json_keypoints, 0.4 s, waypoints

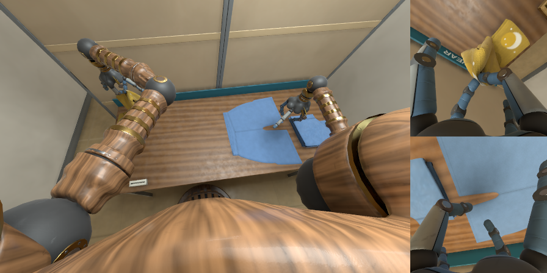R 547 -658 188, 0 0 -100, 87 50 0, 45, tips 0 -33 179, 146 0 157, 0 32 179, -146 0 158. L 825 384 330, 17 0 -99, -96 22 -16, 0, tips 0 12 174, 116 0 177, 2 -7 172, -116 0 177. Base. Camera 100 -14 970, 44 -7 -89, -16 -99 0
{"right": {"points": [547.6, -657.4, 308.5, 518.9, -673.9, 188.6, 575.8, -641.5, 188.4], "thumb": [0.0, -32.7, 179.1], "index": [146.1, 0.0, 157.2], "middle": [-0.1, 32.4, 178.7], "ring": [-145.5, 0.0, 157.8]}, "left": {"points": [805.3, 384.0, 448.5, 815.6, 385.9, 328.5, 834.8, 381.4, 331.7], "thumb": [0.0, 12.4, 174.2], "index": [115.9, 0.0, 177.3], "middle": [2.4, -7.1, 172.5], "ring": [-115.8, 0.0, 176.9]}, "base": [0.0, 0.0, 0.000]}

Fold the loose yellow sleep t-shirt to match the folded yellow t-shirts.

{"right": {"points": [547.2, -657.4, 308.8, 518.3, -674.0, 188.9, 575.6, -641.3, 188.7], "thumb": [0.0, -32.9, 179.2], "index": [145.8, 0.0, 157.0], "middle": [-0.1, 32.9, 178.9], "ring": [-145.5, 0.0, 158.2]}, "left": {"points": [817.2, 412.9, 449.0, 827.8, 414.3, 329.1, 847.2, 410.8, 332.4], "thumb": [0.0, -6.4, 161.0], "index": [115.6, 0.0, 177.4], "middle": [0.2, 19.2, 151.5], "ring": [-116.2, 0.0, 176.8]}, "base": [0.0, -0.1, 0.000]}
